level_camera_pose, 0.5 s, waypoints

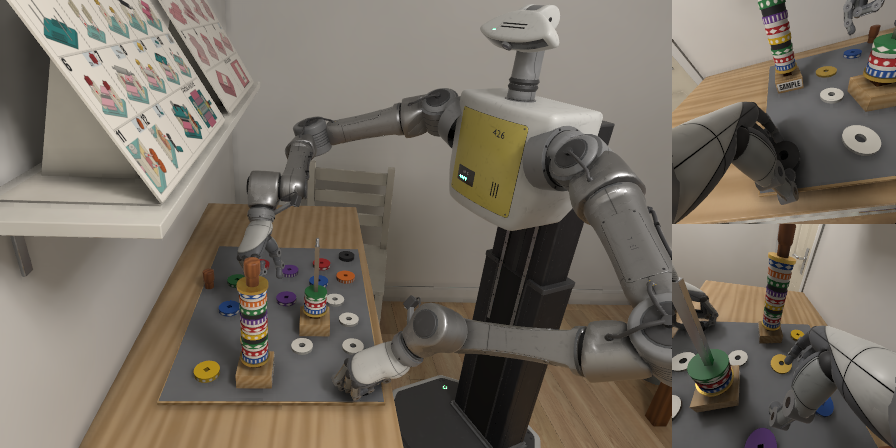R -125 601 909, 33 94 -13, -46 4 -89, 42, tips 12 11 130, 16 91 131, 7 47 79, -11 43 70. L 82 695 694, -5 94 33, 96 -4 28, 26, tips 15 -20 123, 17 -77 123, 7 -47 76, -11 -44 68. Base. Camera 1569, 2 44 90, 100 -5 0
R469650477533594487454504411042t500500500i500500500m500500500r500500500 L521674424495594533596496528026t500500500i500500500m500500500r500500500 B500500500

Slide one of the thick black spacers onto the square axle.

R463651479532594486451504413042m500500501r500500501 L517660428495594534596496527011t500490497i501509498m500500494r500499494
